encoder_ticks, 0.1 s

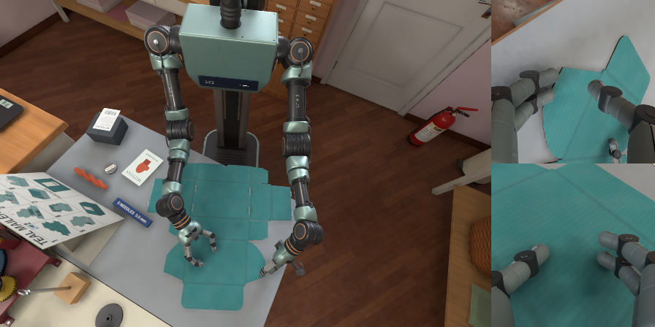R joints 34 -10 63 30 -56 32, 728 -22 21, 60 57 -57, 74 -65 13, 50, tips 0 -34 145, 12 33 146, -12 33 146. L joints 52 6 44 34 -69 117, 765 200 34, 48 -43 -77, 40 -67 63, 31, tips 0 24 145, 12 -22 147, -12 -27 147. Torso joints 633. Base. Camera 778 68 914, -44 3 -90, -6 100 7
2439,1938,2769,2395,1407,2415,50,0,-34,145,12,33,146,-12,33,146,2636,2119,2553,2431,1262,3374,31,0,24,145,12,-22,147,-12,-27,147,633,0,0,2048

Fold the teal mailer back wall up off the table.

2437,1934,2745,2379,1425,2403,55,0,-39,147,12,32,147,-12,32,147,2644,2112,2539,2430,1265,3377,30,0,24,145,12,-23,147,-12,-22,147,632,0,0,2048
